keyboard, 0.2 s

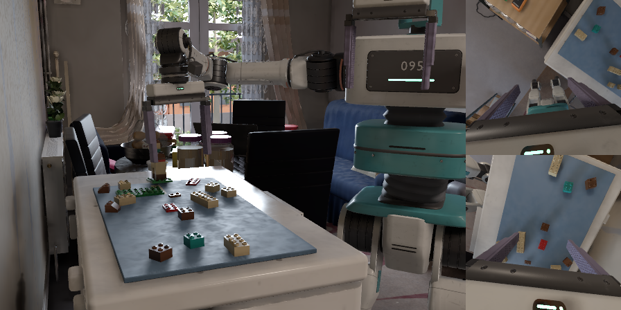R -122 203 1100, 7 100 -3, -85 4 -53, 128. L 292 32 910, 0 100 0, -88 0 47, 128. Base. Camera 371, 0 19 98, 100 0 0

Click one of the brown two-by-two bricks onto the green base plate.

R> a2 f3 s11 i1 e5 j2
